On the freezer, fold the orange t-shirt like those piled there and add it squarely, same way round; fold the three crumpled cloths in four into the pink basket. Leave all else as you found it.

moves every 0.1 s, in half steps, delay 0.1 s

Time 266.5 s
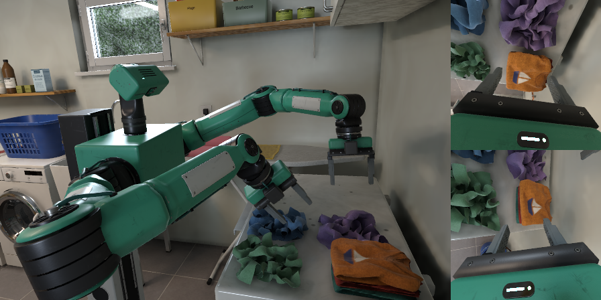C515 R536587419561577519578438496067e445552336 L583585454501598480596493472090e536533547

L500500500
hold
hold
hold
hold
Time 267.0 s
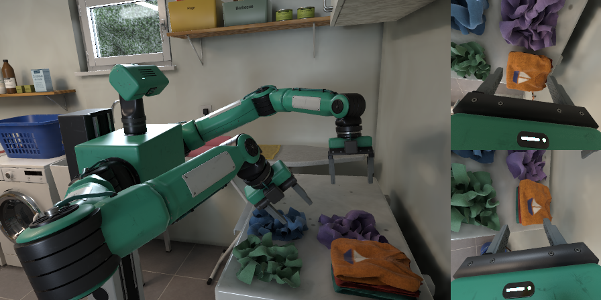C515 R536587419561577519578438496067e445552336 L583585454501598480596493472087e536533547

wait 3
L499500501
hold
L499498501
hold
hold
B500503500
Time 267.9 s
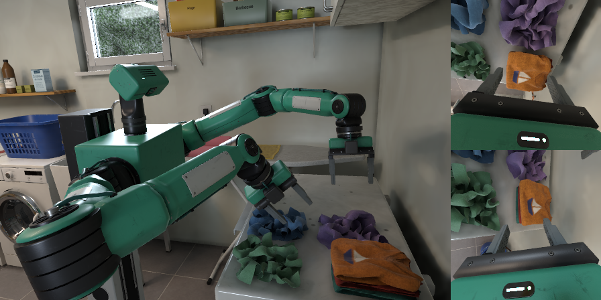C515 R536587419561577519578438496067e445552336 L583585454501598480596493472087e536533547

B501511500
B503522500
B504535500
B505546500
B506554499
